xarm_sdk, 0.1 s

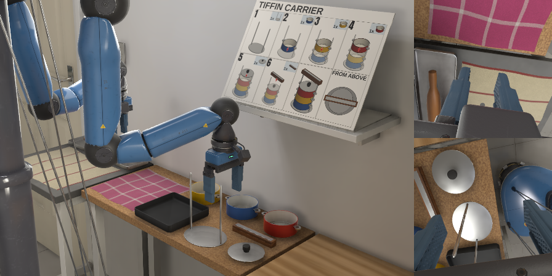R 306 -389 209, 0 0 -100, -100 5 0, 94. L 476 256 187, 0 0 -100, -100 9 0, 32. Base. Camera -791 -1335 876, 69 64 -34, 68 -74 0
right.set_servo_cartesian([305.8, -389.3, 208.9, -179.9, 0.1, -92.8])
right.set_gripper_position(850)
left.set_servo_cartesian([475.8, 256.3, 186.6, -180.0, 0.0, -95.0])
left.set_gripper_position(290)
base.move(0.0, 0.0, 0.0)

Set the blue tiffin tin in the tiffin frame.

right.set_servo_cartesian([306.8, -389.7, 208.5, -180.0, 0.1, -92.8])
left.set_servo_cartesian([477.0, 256.0, 186.1, -180.0, 0.0, -95.0])
